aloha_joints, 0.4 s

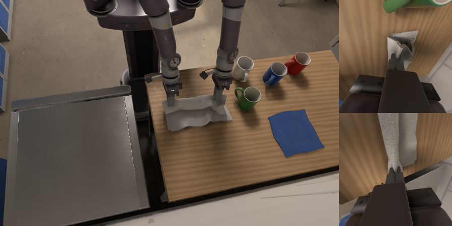R joints -35 37 31 89 -72 14 14, 470 37 91, 38 0 -92, 92 1 38, 6. L joints 13 15 62 82 99 9 -24, 478 249 91, 40 -6 -91, 91 -7 41, 3. Torso joints 806. Camera 875 -118 987, -37 14 -92, 20 98 7
[0.220, 0.257, 1.083, 1.426, 1.720, 0.149, -0.424, 0.03, -0.610, 0.644, 0.542, 1.551, -1.252, 0.237, 0.237, 0.07, 0.806]

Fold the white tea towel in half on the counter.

[0.247, 0.101, 1.419, 1.283, 1.819, 0.161, -0.553, 0.05, -0.664, 0.522, 0.852, 1.431, -1.441, 0.236, 0.488, 0.03, 0.806]
